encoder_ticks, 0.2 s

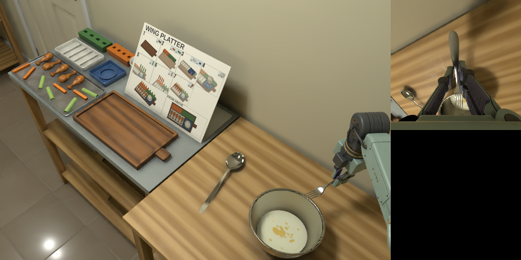R joints 18 114 -94 62 -67 92 69, 846 171 143, 8 6 -100, -42 -91 -9, 11. Torso joints 603. Base. Camera 94 56 1035, 50 45 -74, 67 -74 0
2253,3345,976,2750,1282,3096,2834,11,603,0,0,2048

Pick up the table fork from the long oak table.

2293,3329,1080,2871,1222,3114,2748,0,605,0,0,2048
